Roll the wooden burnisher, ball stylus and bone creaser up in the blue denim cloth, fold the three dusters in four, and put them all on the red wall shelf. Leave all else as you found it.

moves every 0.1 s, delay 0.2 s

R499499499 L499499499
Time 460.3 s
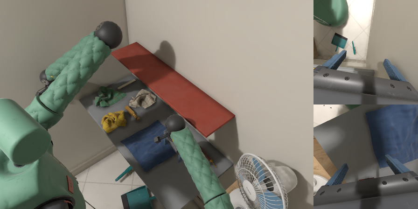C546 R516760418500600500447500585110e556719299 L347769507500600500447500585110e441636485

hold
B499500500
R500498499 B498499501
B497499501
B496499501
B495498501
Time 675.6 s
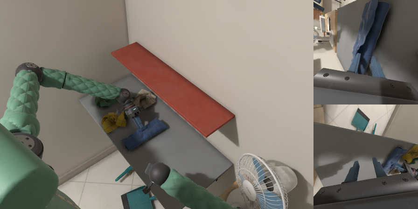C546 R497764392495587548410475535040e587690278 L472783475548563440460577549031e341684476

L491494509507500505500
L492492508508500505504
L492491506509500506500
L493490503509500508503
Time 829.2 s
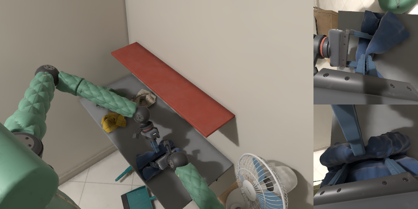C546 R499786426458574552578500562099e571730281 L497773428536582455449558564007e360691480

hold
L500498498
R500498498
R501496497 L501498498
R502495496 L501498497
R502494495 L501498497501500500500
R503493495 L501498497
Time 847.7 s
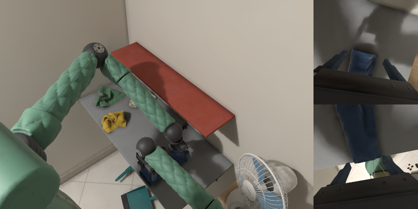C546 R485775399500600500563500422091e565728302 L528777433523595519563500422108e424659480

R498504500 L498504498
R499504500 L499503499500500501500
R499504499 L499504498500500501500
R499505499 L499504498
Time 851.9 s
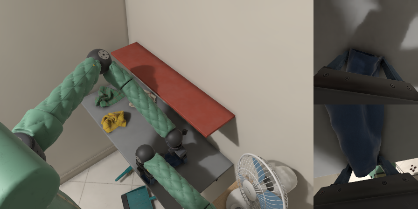C546 R484790400500600500562500422078e561734301 L527790433518597515563500422096e427666479

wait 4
R500499499501500500503
hold
hold
R499499499500500500497
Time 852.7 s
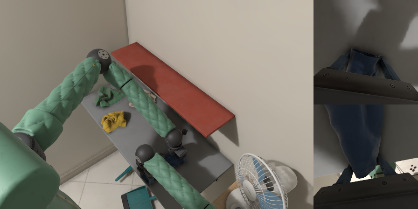C546 R483790400500600500562500422070e561734301 L526790433518597515563500422087e427666479

hold
hold
hold
hold
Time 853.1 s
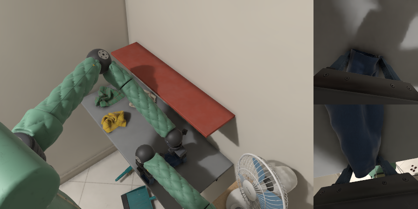C546 R483790400500600500562500422070e561734301 L526790433518597515563500422087e427666479

hold
hold
R500499498500500500503
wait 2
R499498499500500500497
hold
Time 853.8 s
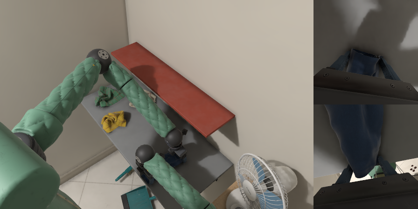C546 R483790400500600500562500422073e561734301 L526790433518597515563500422087e427666479

R500499499
hold
hold
hold
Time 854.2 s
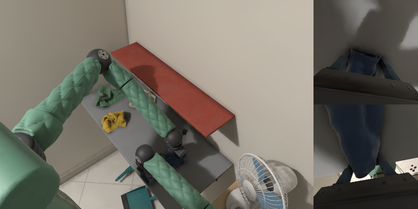C546 R483790400500600500562500422070e561734301 L526790433518597515563500422087e427666479

hold
R499499499500500500503
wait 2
R500498499501500500497
hold
R500499499500500500500
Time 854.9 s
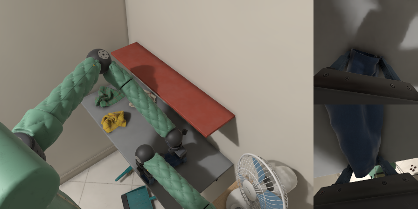C546 R483790400500600500562500422073e561734301 L526790433518597515563500422087e427666479

hold
hold
hold
hold
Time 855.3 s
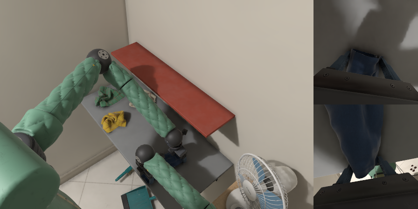C546 R483790400500600500562500422070e561734301 L526790433518597515563500422087e427666479

R500498498500500500503
hold
R500499499
R499499499501500500497
R499499499
R500499499500500500500
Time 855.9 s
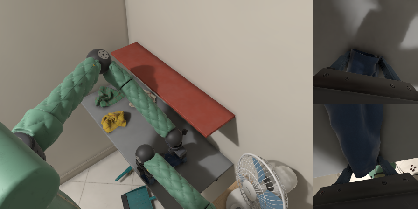C546 R484790400500600500562500422073e561734301 L526790433518597515563500422087e427666479

R500499499
hold
hold
R499499499500500500503
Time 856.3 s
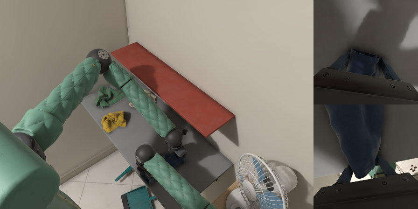C546 R483790400500600500562500422070e561734301 L526790433518597515563500422087e427666479

hold
hold
R500498498501500500497
hold
R500499499500500500500
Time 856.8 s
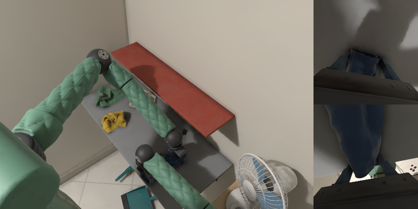C546 R483790400500600500562500422073e561734301 L526790433518597515563500422087e427666479

hold
R500499499500500500492 L499499499500500500490
hold
L499498499
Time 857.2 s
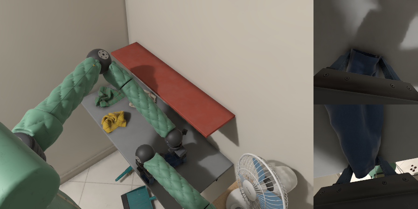C546 R483790400500600500562500422063e561734301 L526790433518597515563500422087e427666479

hold
R499498499500500500491 L499498499501500500490
Le506501498
R499499499500500500503
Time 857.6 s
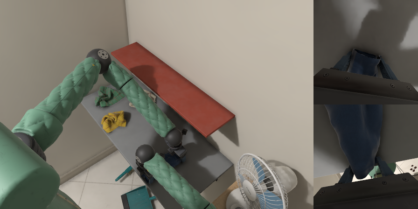C546 R484790400500600500562500422054e561734301 L526790433518597515563500422068e426666479

R500499499
R500499499500500500493 L499499499500500500490
R500499499501500500490
R500499499501500500490 Le497511501
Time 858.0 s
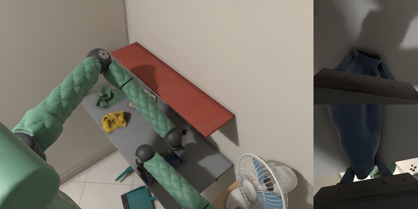C546 R483790400500600500562500422056e561735301 L526790433518597516563501422058e427666479

hold
hold
L500498499
R499499499500499500490 L500498499500500500490
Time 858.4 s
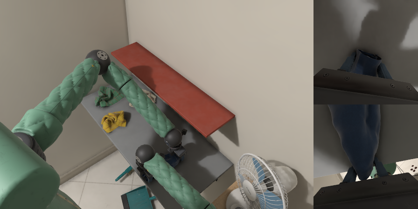C546 R484790400500600500562500422046e561734301 L526790433519597516563501422057e425668479

R499498499500499500490
R499498499500500500493 L499498499
R500499499500500500504
R500499499500500500492 L499498499500500500490
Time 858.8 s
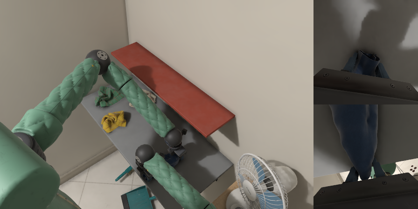C546 R483790400500600500563500422038e561734301 L526790433519597515563500422047e425668479

R500499499500500500490
R500499498500500500490 L499499499
hold
hold
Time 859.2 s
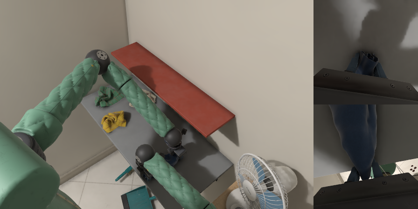C546 R483790400500600500563500422030e561734301 L526790433519597515563500422037e425668479

L500498499
R499499499500500500490 L500498499500501500490
R499499499500500500490 L499498499500501500490
R500499499501500500490 L499499499501500500490
R500498499 L499499499501499500490
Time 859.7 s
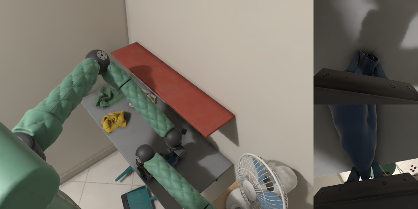C546 R483790400500600500563500422031e561734301 L526790433519597515563500422037e425668479

R500498499500500500503 L500498499500500500500
L500498499
R499499499 L499498499500500500510
hold
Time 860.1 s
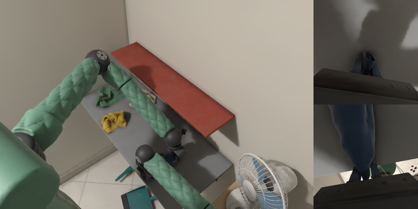C546 R484790400500600500563500422024e561734301 L526790433519597516563501422019e425668479

hold
hold
hold
L500499499
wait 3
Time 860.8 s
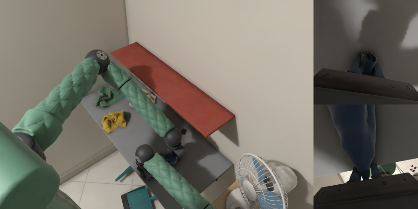C546 R483790400500600500563500422024e561734301 L525790433519597515563500422029e424668479

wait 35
R500499499500500500490 L499498498500500500490
R500499499500500500490
R500498499500500500490 L499498499
hold
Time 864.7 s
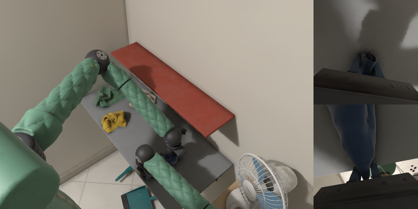C546 R483790400500600500563500422016e561734301 L525790433519597515563500422029e424668479

hold
L500499499
R499499499501500500494 L500499499500500500490
hold
L499499499
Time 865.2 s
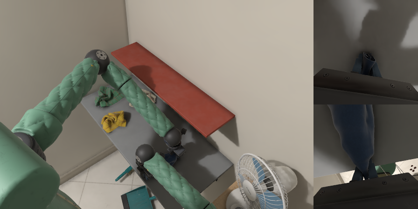C546 R484790400500600500563500422014e561734301 L525790433519597515563500422019e424668479

hold
L499499499501500500495
L499499499501500500495
hold
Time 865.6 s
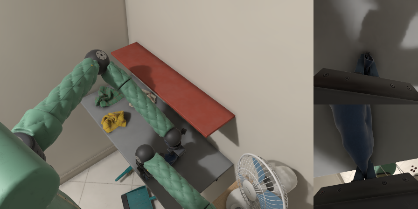C546 R483790400500600501563500422008e561734301 L525790433519597515563500422010e424668480

L499499500
hold
hold
hold
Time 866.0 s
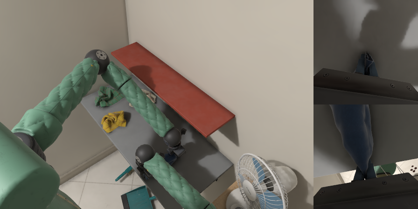C546 R483790400500600501563500422008e561734301 L525790434519597516563501422008e424668480

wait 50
R500498499 L500498498
R500496499 L500496498
R500494499 L500494499
R500492499 L499492499
R500491499 L499491498
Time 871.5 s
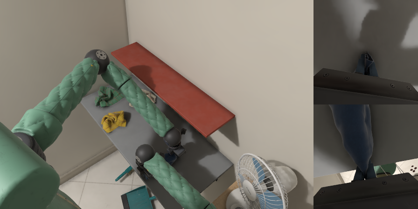C546 R484790400500600501563500422008e561734301 L525789433518597516563501422008e424668480

R500491499499500500500 L499491498499500500500
R500492499 L500491498
R500492499 L499492499
R500493499 L499493498
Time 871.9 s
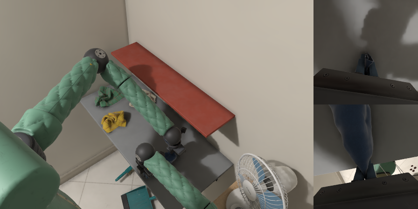C546 R484787400500600500563500422008e562733302 L525786433519597515563500422008e423666480

R500494499 L500494498
hold
hold
hold
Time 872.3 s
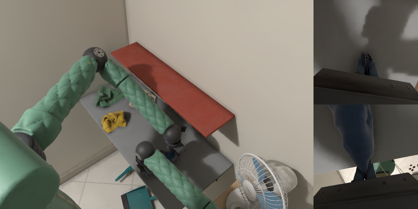C546 R484784400500600500563500422008e562732302 L525784433518597515563500422008e422665480

R500498498 L499498500
R500498498500499500500 L499498500500499499500
R501498496500497500500 L497497501500497499500
R502497495500495500500 L496497502500495500500
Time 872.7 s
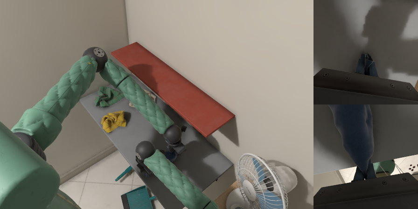C546 R484784400500600500563500422008e562732302 L525784433518597515563500422008e422665480

R504497493500492500500 L494497504500492500500
R505497492500490500500 L493497505500490500500
R506497492501489500500 L492497506500489500500
R506496491501488500500 L491497506500488500500
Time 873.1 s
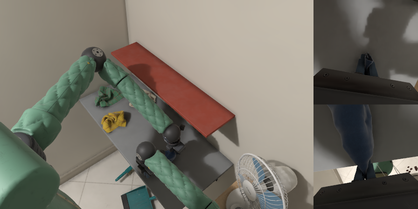C546 R485784399500600499568500427007e563731301 L523784435518597516568499427008e420665481

R507497491500488500500 L490497505500488500500e499502500
R507497492500488500500 L489497505500488500500
R507496493500488500500 L490496504500488500500
R508496493500488500500 L489496504500488501500
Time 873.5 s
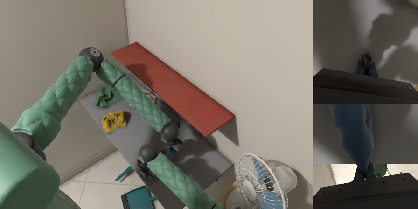C546 R488783396500600500580500439007e567727298 L520783438515597519579499439008e417666481

R508497493500488500500e508488495 L489497504501488501500
R509497493500488500500 L489497504501488500500
R509497494500489500500 L489497504500488500500
R508497494500488500500 L488497503500487500500
